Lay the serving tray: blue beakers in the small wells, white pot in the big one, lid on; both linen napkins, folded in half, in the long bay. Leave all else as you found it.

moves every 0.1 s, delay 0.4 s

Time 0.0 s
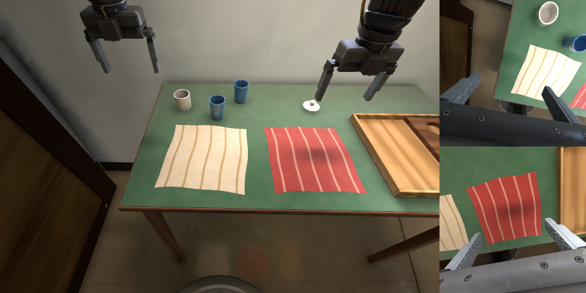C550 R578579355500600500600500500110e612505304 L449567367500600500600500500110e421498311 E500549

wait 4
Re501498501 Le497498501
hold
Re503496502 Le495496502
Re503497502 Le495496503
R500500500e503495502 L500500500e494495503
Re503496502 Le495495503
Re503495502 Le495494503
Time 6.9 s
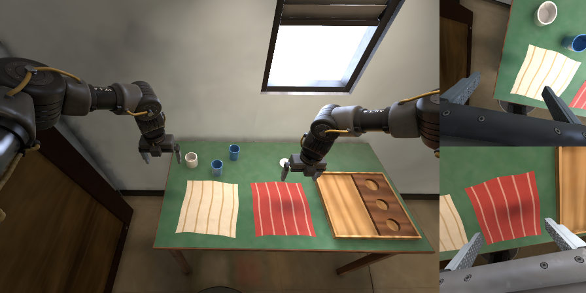C550 R578673355500600500600500500110e610563320 L449661367500600500600500500110e416557327 E500549

B500500426
R500499499 B500500428
B500500434
B500500444
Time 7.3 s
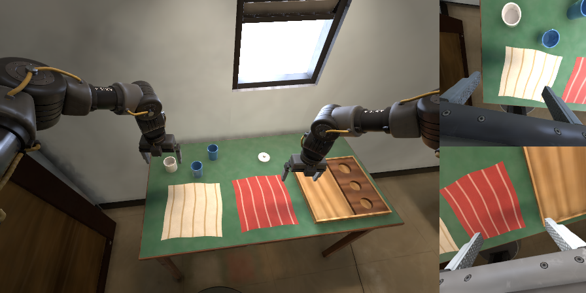C550 R578673354500600500600500500110e610563320 L449661367500600500600500500110e416557327 E500549

B500500454
R498499500 B500500469
L497500500 B500500485
R496499501 L496500499 B505500497
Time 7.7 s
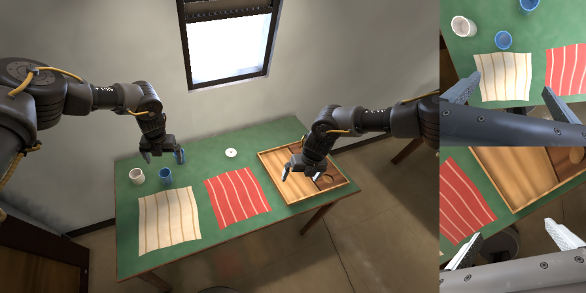C550 R578673354500600500600500500110e612563317 L449661367500600500600500500110e419557329 E500549

B516500503
B530500504
B542500505
B552500507
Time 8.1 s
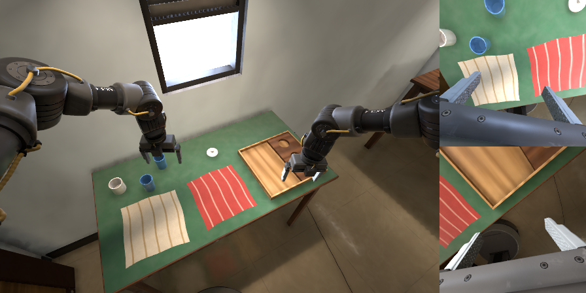C550 R578673354499600500600501500110e609563320 L449661367500600500600500500110e416557328 E500549

B555500508
B555501508
B550500507
B542500505
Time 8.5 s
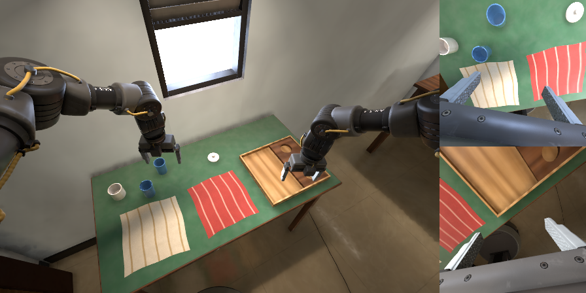C549 R578672355500600501600500500110e610564322 L449660367500600501600500500110e416557329 E500549

B529500503
B515500503
B504500504
B500500513
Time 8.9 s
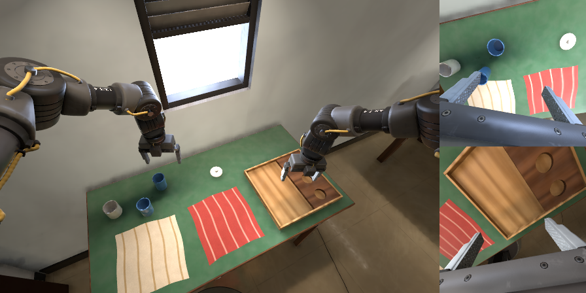C550 R577673354500600500600500500110e609563319 L449661366500600500600500500110e416557326 E500549

B499500525
B499500537
R497501503 L497502503 B500500548
B500500558
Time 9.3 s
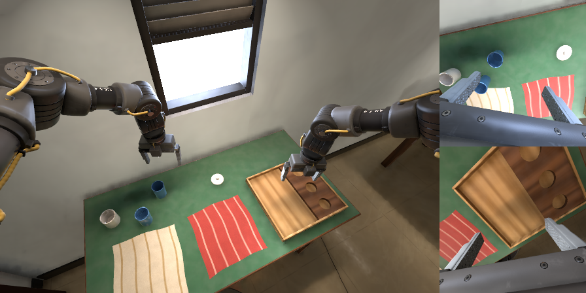C550 R577673354500600499600500500110e609563318 L449661366500600499600500500110e415556326 E500549

L498500500 B500500566
R499499499 B500500573
L499499497 B500500577
L499500499 B500500578
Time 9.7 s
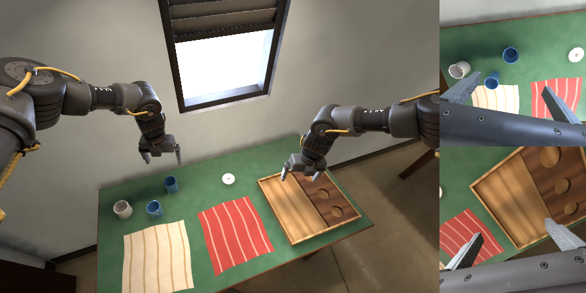C550 R577673355499600500600501500110e609563320 L448661367500600500600500500110e415557327 E500549

R500500500500499500500 B500500580
L500500500 B500500579
B500500574
B500500569
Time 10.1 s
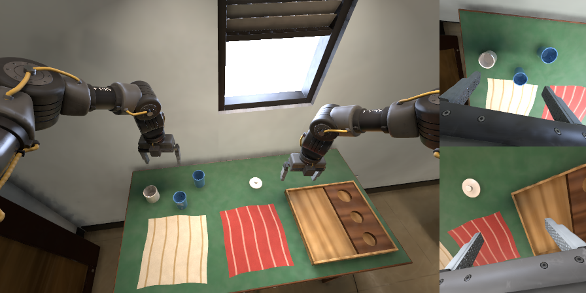C550 R577673355500600500600500500110e609564320 L448661367500600500600500500110e415557328 E500549

B500500561
L501499500 B500500553
B500500543
R502500499 B500500532
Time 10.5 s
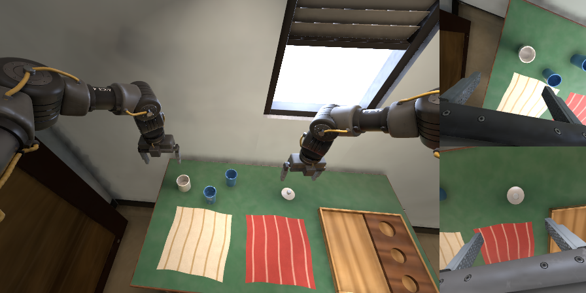C550 R577673355500600500600500501110e606563322 L448661366500600500600500500110e412557324 E500549

R502500499500501500500 L502500500 B500500519
hold
R502500499 L503499500
hold
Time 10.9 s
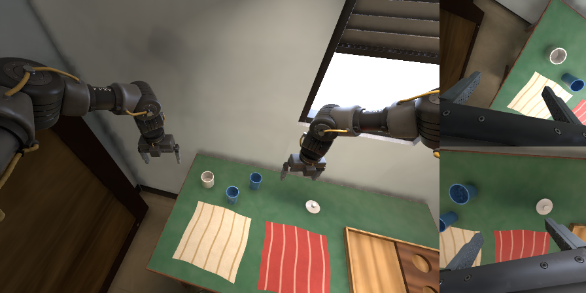C550 R577673355500600500600500501110e609563320 L448661366500600500600500500110e416557327 E500549

hold
hold
hold
E497503
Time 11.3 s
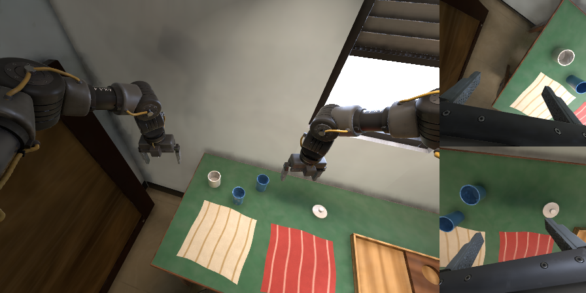C550 R578673355500600500600500500110e610563320 L449661367500600500600500500110e416557327 E500549

E479517
E453540
E430558
E426562
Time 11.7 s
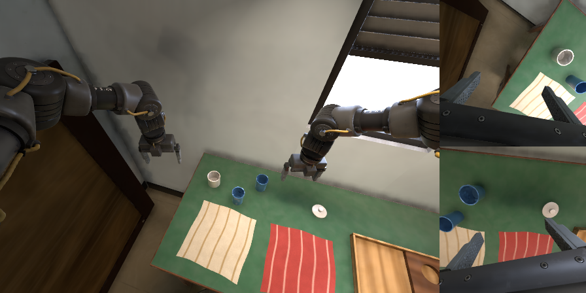C550 R578673354500600500600500500110e610563320 L449661367500600500600500500110e416557327 E500549

E445546
hold
hold
hold
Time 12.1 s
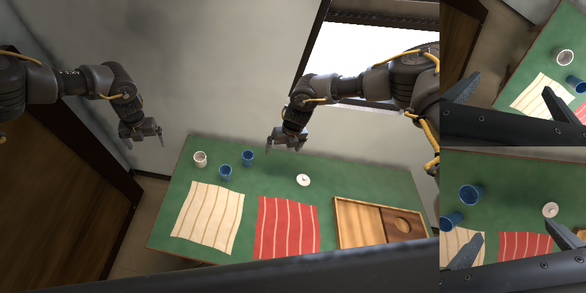C557 R558670366500600500599500515110e595561337 L429658359500600500599500515110e402554315 E491557

hold
hold
hold
R489505495504500503494e506511498
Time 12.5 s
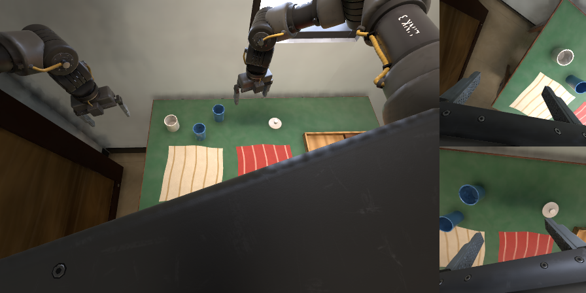C566 R532668377500600500594500533110e574558355 L407656345500600500594500533110e388552297 E480566

R477510490508501506485e506519497
R466516485512501508500e503522496
R460517485514501509478e496523496
R456519482514501509500e489526496
R454520481513501508497e480526496
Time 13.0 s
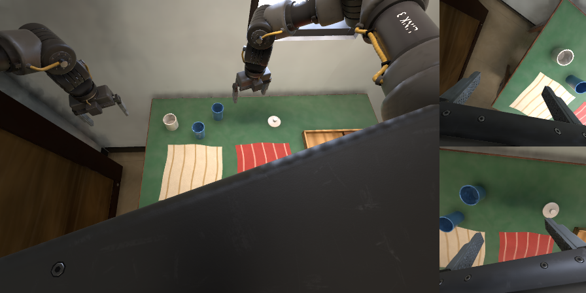C566 R530668376499600502594501534110e574560355 L406656345500600500594500534110e388552297 E480566

R453520481512501506500
R454520482510502503500e467533491
R455520482506503501500e460534488
R457519482504503498500e457533485
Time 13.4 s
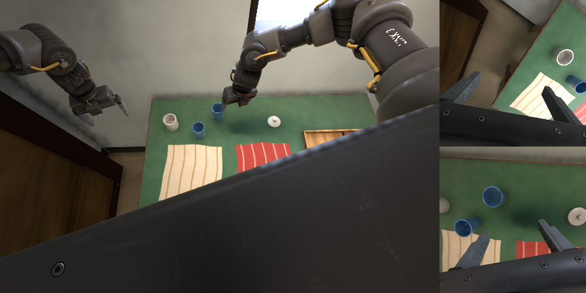C566 R515675370488597519594506533087e572569353 L406656345500600500594500534110e388552297 E480566

R460517484503503497500e458530483
R465515485502503497500e464528481
R473511488502502497500e472523483
R481508491501502498500
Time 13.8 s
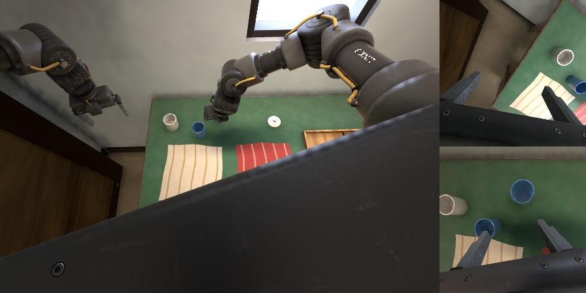C566 R496684363484593532595506531084e559582350 L406656345500600500594500534110e388552297 E480566

R490505495
hold
R500500500
hold
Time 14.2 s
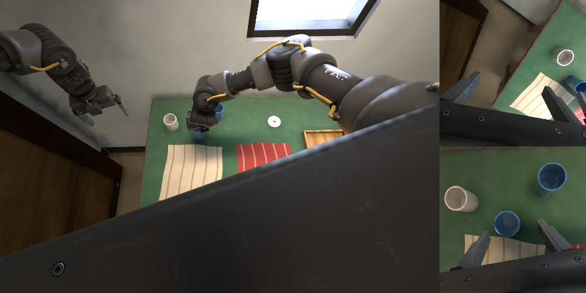C566 R482690357489593536596501527084e544593343 L406656345500600500594500534110e389552297 E480566

hold
R500510505
R500521510
R499526511
R499524511
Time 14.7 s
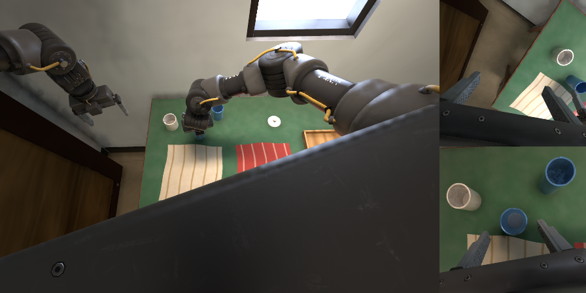C566 R479691356490593536597500526084e540595341 L406656345500600500594500534110e388551297 E480566

R498522509
R498518507
R499511504
hold
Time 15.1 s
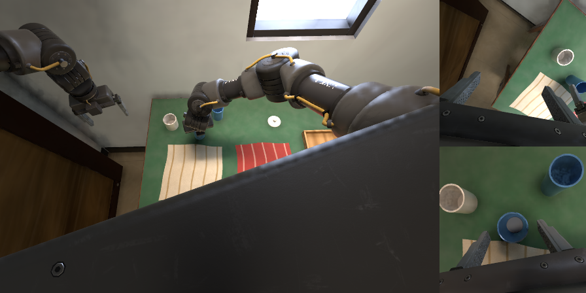C566 R479696358490593536597500526084e539598339 L406656345500600500594500534110e388551297 E480566

hold
R500499500500500500460
R500499500500500500460
R500499500500500500460
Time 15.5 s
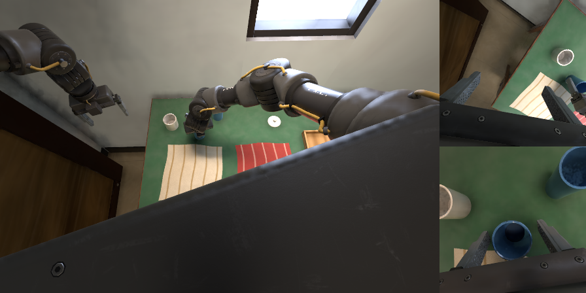C566 R478705362490593536597500526084e536602335 L406656345500600500594500534110e388552297 E480566

R500500500500500500460
R500500500500500500460
R500500500500500500490
R500498500500500500490
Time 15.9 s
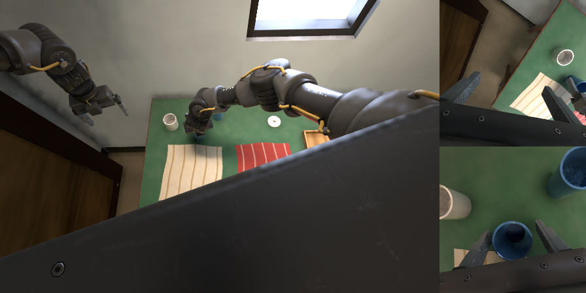C566 R478705362490593536596500526072e536602335 L406656345500600500594500534110e388551297 E480566

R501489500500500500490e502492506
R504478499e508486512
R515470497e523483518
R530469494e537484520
